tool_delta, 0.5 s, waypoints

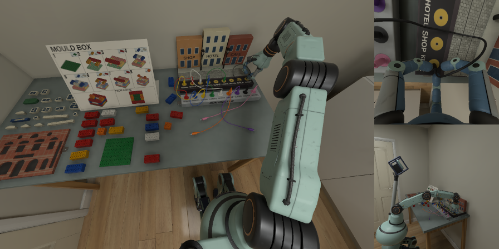R 363 500 624, -22 97 11, 23 -6 97, 20, tips 0 -18 132, 16 9 133, -16 9 133. Base. Camera 552, 0 87 50, 100 0 0

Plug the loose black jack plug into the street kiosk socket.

R501500491502472499499t500500500i500500500m499500500 B500500500
